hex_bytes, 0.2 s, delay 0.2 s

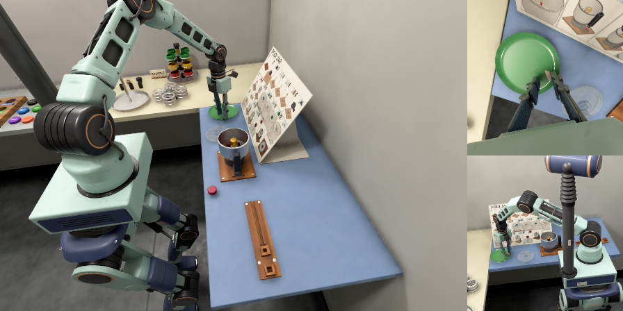R -86 597 908, 1 100 0, 72 0 -69, 30. Base. Camera 1435, -4 70 71, 100 5 0

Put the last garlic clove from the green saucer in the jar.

8037FF80B800800800C85800800800
